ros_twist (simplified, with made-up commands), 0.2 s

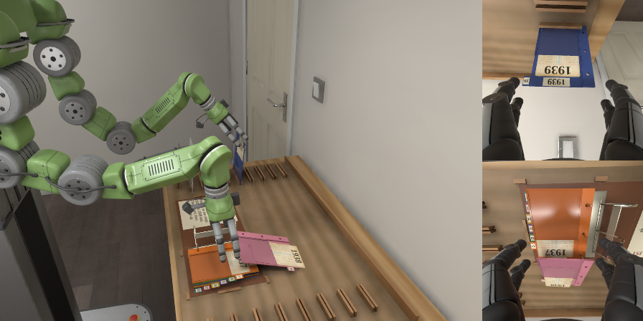R 515 -265 104, 8 0 -100, -6 100 0, 112, tips 19 -64 147, 18 64 147, -18 64 147, -18 -64 147. L 636 208 205, 62 4 -78, -6 100 0, 126, tips 18 75 146, 18 -75 146, -18 -75 146, -18 75 146. Base. Camera 427 -989 719, 16 87 -46, 98 -19 -1

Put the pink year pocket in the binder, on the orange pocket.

right_twist: {linear: {x: 0.034, y: 0.003, z: -0.004}, angular: {x: 0.01, y: 0.10, z: -0.02}}
right_gripper: {position: 0.126}
right_thumb: {thumb_x: 0.000, thumb_y: -0.043, thumb_z: -0.005}
right_index: {index_x: 0.000, index_y: 0.045, index_z: -0.005}
right_middle: {middle_x: 0.000, middle_y: 0.050, middle_z: -0.005}
right_ring: {ring_x: 0.000, ring_y: -0.050, ring_z: -0.005}
left_twist: {linear: {x: -0.001, y: 0.002, z: 0.001}, angular: {x: 0.00, y: 0.00, z: 0.00}}
left_gripper: {position: 0.126}
left_thumb: {thumb_x: 0.000, thumb_y: 0.000, thumb_z: 0.000}
left_index: {index_x: 0.000, index_y: 0.000, index_z: 0.000}
left_middle: {middle_x: 0.000, middle_y: 0.000, middle_z: 0.000}
left_ring: {ring_x: 0.000, ring_y: 0.000, ring_z: 0.000}
cmd_vel: {linear: {x: 0.000, y: 0.000}, angular: {z: 0.00}}
